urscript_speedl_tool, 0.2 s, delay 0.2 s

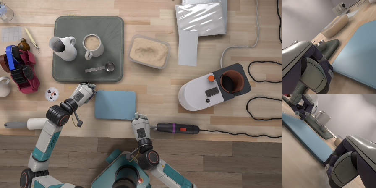R -31 1049 -4, -10 87 48, -24 -49 84, 0, tips 21 45 80, 18 46 118, 6 38 90, -9 32 78, -20 32 71. L -232 1049 123, 27 93 25, -56 37 -74, 0, tips 21 -45 80, 18 -50 119, 6 -37 89, -9 -31 78, -20 -32 71. Camera 1957, 0 99 11, 100 0 0

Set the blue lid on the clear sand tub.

speedl(in_tool([0.001, 0.023, -0.037, -0.16, 0.09, 0.06]), a=5) # right
rq_move(255) # right
set_thumb([0.000, 0.000, 0.000]) # right
set_index([0.000, 0.001, 0.005]) # right
set_middle([0.000, 0.000, 0.000]) # right
set_ring([0.000, 0.000, 0.000]) # right
set_little([0.000, 0.000, 0.000]) # right
speedl(in_tool([0.006, -0.015, -0.046, 0.03, 0.17, -0.04]), a=5) # left
rq_move(255) # left
set_thumb([0.000, 0.000, 0.000]) # left
set_index([0.003, 0.007, -0.004]) # left
set_middle([0.000, 0.000, 0.000]) # left
set_ring([0.000, 0.000, 0.000]) # left
set_little([0.000, 0.000, 0.000]) # left
